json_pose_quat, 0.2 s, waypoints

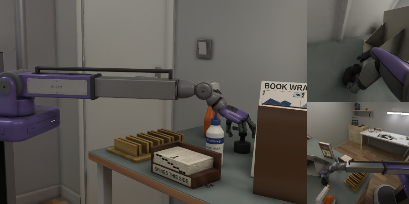R 976 151 71, 18 26 -95, 97 -18 14, 79, tips 15 1 122, 24 94 122, 6 94 123, -9 31 78, -18 32 70. Base. Camera 1161 -1432 487, -32 93 -19, 94 33 1
{"arm": {"position": [0.976, 0.151, 0.071], "rotation": [0.042, -0.752, -0.639, -0.155], "gripper": 0.079, "thumb": [0.015, 0.001, 0.122], "index": [0.024, 0.094, 0.122], "middle": [0.006, 0.094, 0.123], "ring": [-0.009, 0.031, 0.078], "little": [-0.018, 0.032, 0.070]}, "base": [0.000, 0.000, 0.000]}

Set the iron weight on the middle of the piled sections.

{"arm": {"position": [0.975, 0.151, 0.032], "rotation": [0.044, -0.755, -0.636, -0.155], "gripper": 0.078, "thumb": [0.015, 0.000, 0.122], "index": [0.024, 0.095, 0.122]}, "base": [0.000, 0.001, 0.000]}
